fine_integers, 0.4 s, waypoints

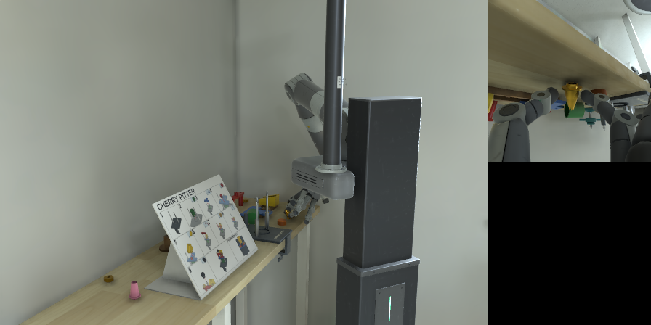R 535 -62 31, 13 68 -72, -97 23 4, 36, tips 0 -31 176, 30 124 157, 0 28 178, -30 123 159. Base. Camera -1246 993 654, 89 -42 -19, -43 -90 0
53543,-6172,3067,-15227,19597,6627,3569,0,-3064,17620,3034,12443,15713,0,2834,17803,-3034,12259,15894,0,0,0

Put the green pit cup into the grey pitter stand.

53472,-5549,3146,-18071,22970,2805,3607,0,-3078,17613,3034,12434,15723,0,2818,17810,-3034,12493,15673,-2,0,4
